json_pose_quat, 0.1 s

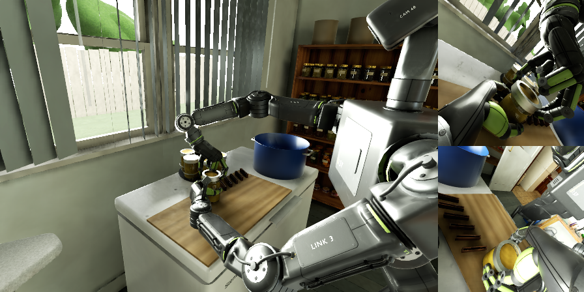R 485 -227 121, 0 1 -100, -100 3 0, 65, tips 15 6 125, 24 86 125, 6 86 125, -11 43 56, -22 41 51. L 484 -227 65, -39 -90 -21, -92 40 -1, 60, tips 16 -9 124, 21 -83 125, 4 -85 125, -12 -85 121, -27 -80 109. Base. Camera 309 562 527, 18 -92 -34, -98 -20 4
{"right": {"position": [0.485, -0.227, 0.121], "rotation": [0.003, -0.695, 0.719, 0.003], "gripper": 0.065, "thumb": [0.015, 0.006, 0.125], "index": [0.024, 0.086, 0.125], "middle": [0.006, 0.086, 0.125], "ring": [-0.011, 0.043, 0.056], "little": [-0.022, 0.041, 0.051]}, "left": {"position": [0.484, -0.227, 0.065], "rotation": [0.525, 0.422, -0.652, 0.347], "gripper": 0.060, "thumb": [0.016, -0.009, 0.124], "index": [0.021, -0.083, 0.125], "middle": [0.004, -0.085, 0.125], "ring": [-0.012, -0.085, 0.121], "little": [-0.027, -0.080, 0.109]}, "base": [0.000, 0.000, 0.000]}

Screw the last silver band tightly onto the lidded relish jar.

{"right": {"position": [0.484, -0.226, 0.117], "rotation": [0.003, -0.695, 0.719, 0.004], "gripper": 0.050, "thumb": [0.017, 0.038, 0.120], "index": [0.023, 0.071, 0.124], "middle": [0.006, 0.072, 0.123], "little": [-0.021, 0.041, 0.051]}, "left": {"position": [0.484, -0.227, 0.064], "rotation": [0.525, 0.424, -0.652, 0.346], "gripper": 0.045, "thumb": [0.016, -0.047, 0.116], "index": [0.020, -0.064, 0.122], "middle": [0.005, -0.073, 0.123], "ring": [-0.012, -0.079, 0.121]}}
